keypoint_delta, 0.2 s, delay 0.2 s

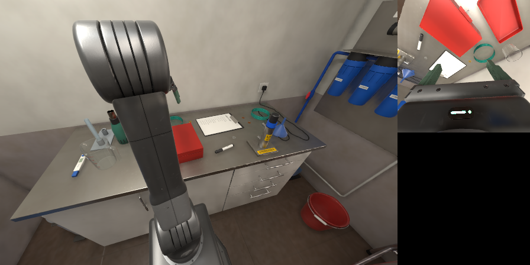R -155 300 622, 17 95 24, -92 7 38, 110. Base. Camera 610, 0 64 77, 100 0 0

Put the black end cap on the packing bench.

R641529510509493497526492529 B500500500
